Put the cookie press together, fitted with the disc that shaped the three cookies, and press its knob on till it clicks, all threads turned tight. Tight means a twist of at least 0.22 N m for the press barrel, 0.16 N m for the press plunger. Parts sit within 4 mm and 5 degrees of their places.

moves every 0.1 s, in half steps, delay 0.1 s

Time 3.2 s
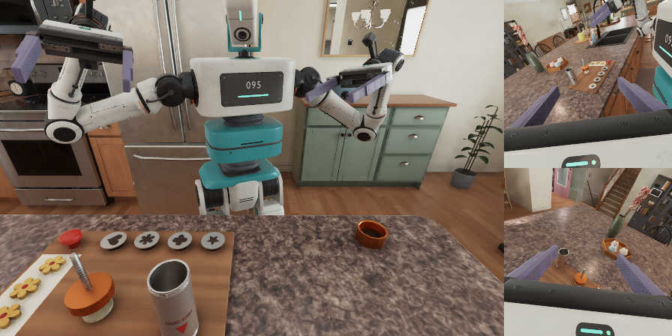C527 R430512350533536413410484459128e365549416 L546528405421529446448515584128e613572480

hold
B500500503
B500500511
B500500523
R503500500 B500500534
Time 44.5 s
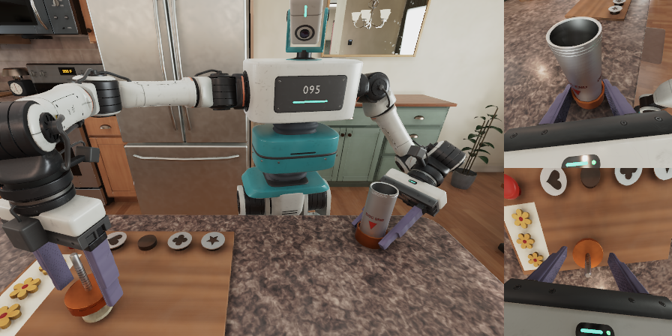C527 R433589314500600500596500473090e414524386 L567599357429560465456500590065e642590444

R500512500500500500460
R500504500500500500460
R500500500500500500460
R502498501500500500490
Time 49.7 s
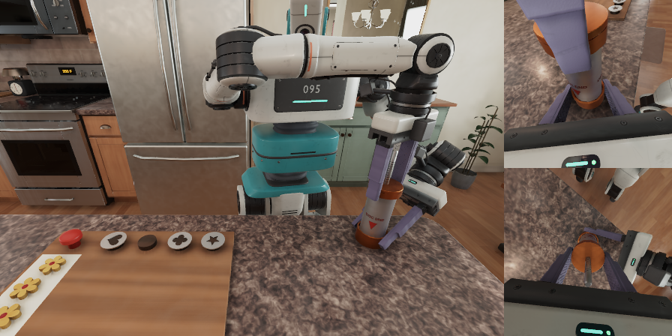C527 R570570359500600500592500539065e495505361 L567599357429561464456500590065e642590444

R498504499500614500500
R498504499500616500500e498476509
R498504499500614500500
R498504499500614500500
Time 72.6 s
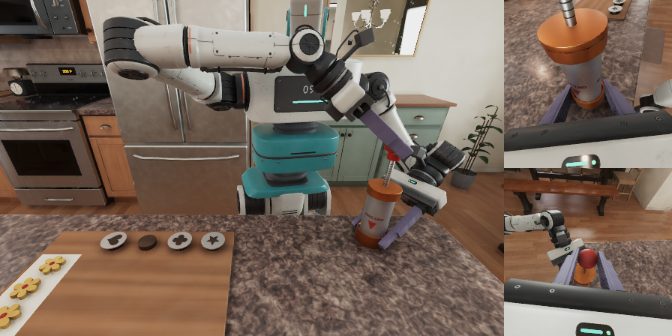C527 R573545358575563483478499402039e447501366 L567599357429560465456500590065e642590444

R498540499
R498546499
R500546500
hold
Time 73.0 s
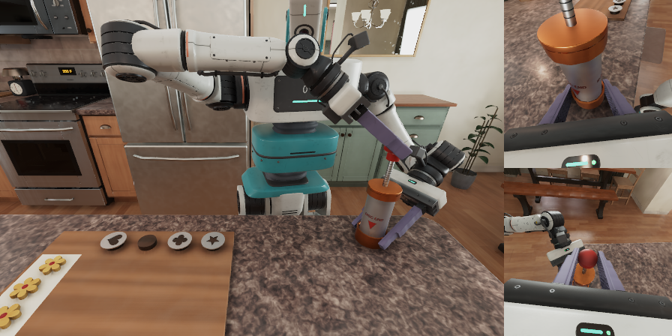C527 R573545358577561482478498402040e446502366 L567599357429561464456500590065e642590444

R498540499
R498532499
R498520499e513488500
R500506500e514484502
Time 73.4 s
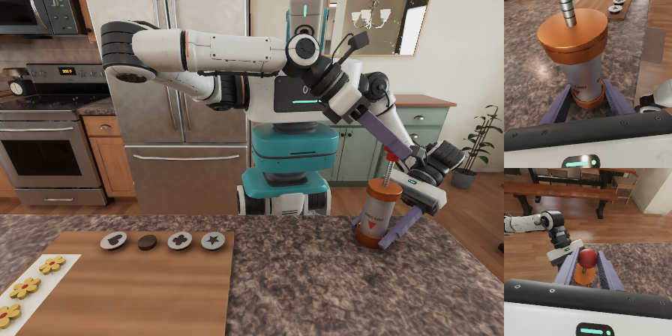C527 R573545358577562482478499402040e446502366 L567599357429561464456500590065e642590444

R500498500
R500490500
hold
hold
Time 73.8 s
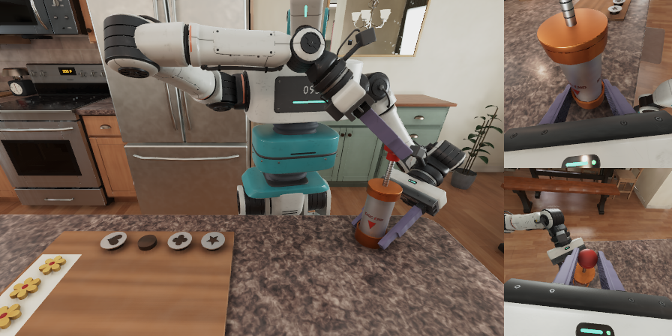C527 R573545358574565483478499402039e447500366 L567599358429561465456500590065e642590444

R500492500
hold
hold
R500498500
R500504500501500498530 L500506500500500500525
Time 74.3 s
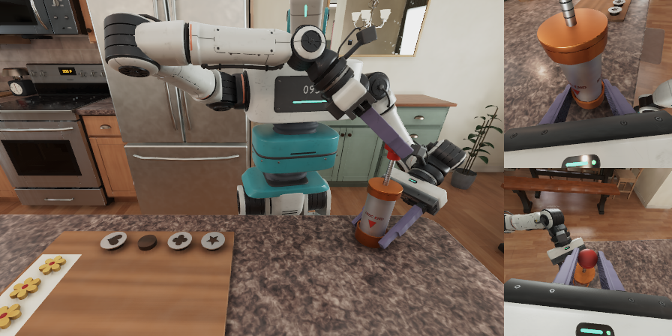C527 R573544358574565483478499402039e448500366 L567599358429560465456500590065e642590444

hold
L500502500
hold
hold
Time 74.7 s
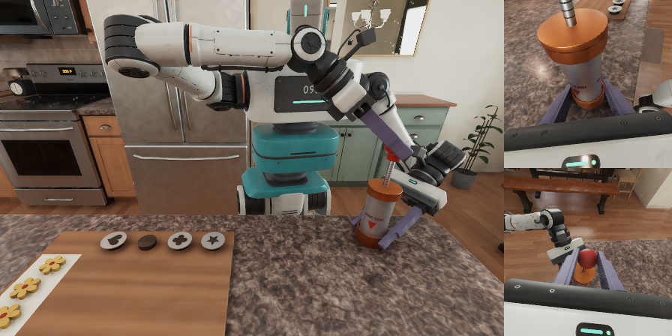C527 R573545358574565483478500402039e448500366 L567599358429561465456500590073e642590444

hold
R499500502
hold
hold
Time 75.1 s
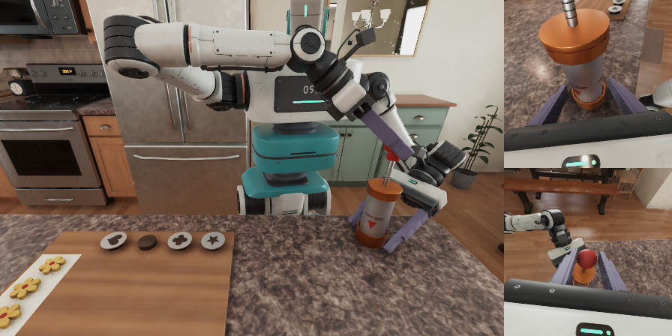C527 R573545358575564483478500402056e447500366 L567599358429561465456500590090e642590444

hold
hold
R493496502 L506496502
R485488503 L515488507
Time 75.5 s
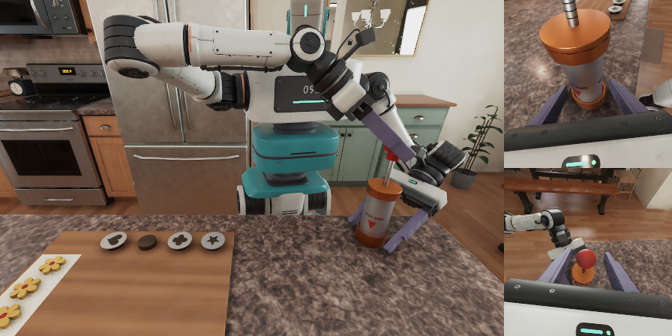C527 R572545358575564483478500402069e447500366 L567599358428560465456500590090e642590444

R472476505 L527478515
R458466509 L539468519
R447454513 L550456524
R442448514 L557450529
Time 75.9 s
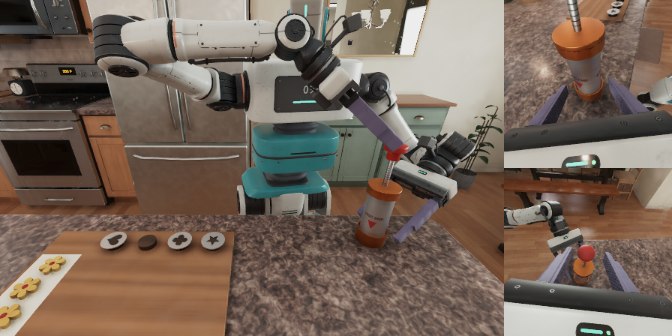C527 R565538360575564483478500402069e441500369 L574593361429560465456500590090e646587447

R444452514 L552456528e526474525
R454460511 L542464522
R468474507 L530474514
R482486503 L519486508
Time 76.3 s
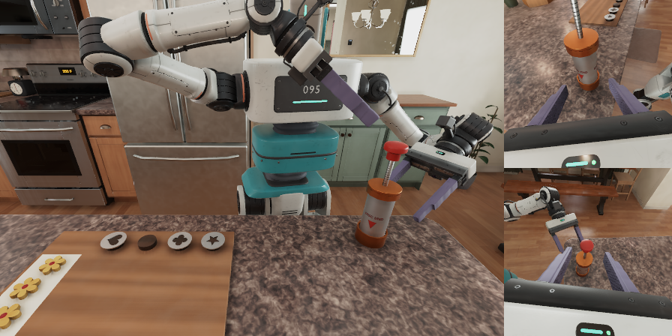C527 R554528362575564483478500402069e430500376 L585584366429560465456500590090e653581452

R493494502 L507494504
hold
L500500500
hold
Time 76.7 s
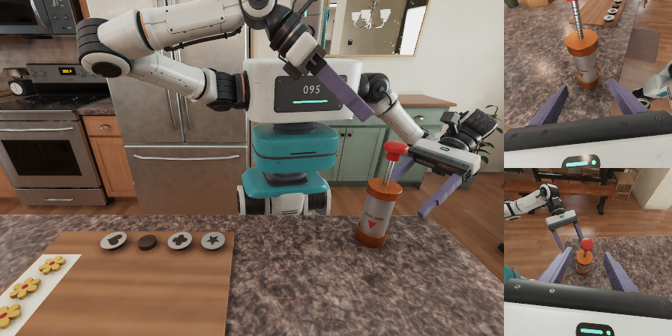C527 R552527363575564483478500402069e429501377 L586583367429561465456500590090e654579453

hold
hold
hold
hold
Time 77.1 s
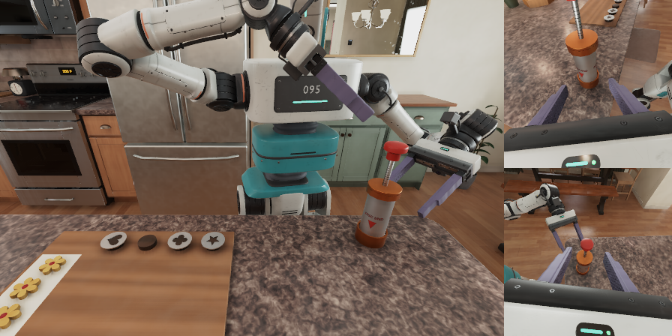C527 R552527363575564483478500402069e429501377 L586583367429561465456500590090e654579453

hold
hold
hold
hold
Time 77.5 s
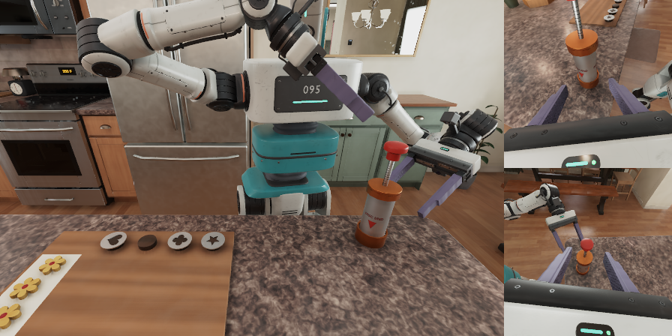C527 R552527363575564483478500402069e429501377 L586583367429561465456500590090e654579453

done
